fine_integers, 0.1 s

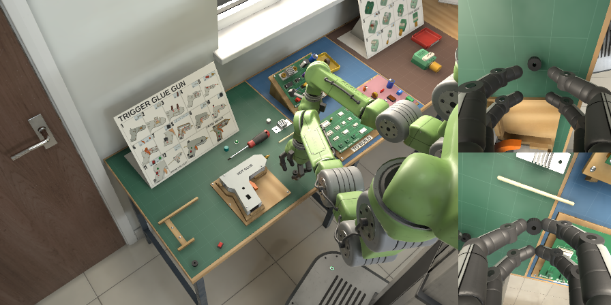R 483 -301 841, 0 0 -100, 8 -100 0, 15, tips 19 -16 146, 18 15 146, -18 8 143, -18 -7 143. L 427 -132 785, 1 7 -100, -97 26 1, 29, tips 18 23 147, 18 -22 146, -18 -23 146, -18 23 146. Base. Camera 122 643 2009, 36 -46 -81, -80 -61 0
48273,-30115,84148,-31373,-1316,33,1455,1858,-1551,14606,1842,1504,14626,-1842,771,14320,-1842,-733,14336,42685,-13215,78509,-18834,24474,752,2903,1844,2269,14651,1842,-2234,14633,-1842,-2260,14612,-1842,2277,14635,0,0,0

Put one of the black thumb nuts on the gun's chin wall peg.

48233,-30082,84163,-31384,-1319,73,0,1858,-1089,14466,1842,964,14408,-1842,1014,14405,-1842,-1040,14391,42726,-13233,78518,-18823,24441,644,2914,1844,2254,14654,1842,-2299,14609,-1842,-2290,14620,-1842,2283,14618,6,-2,-2
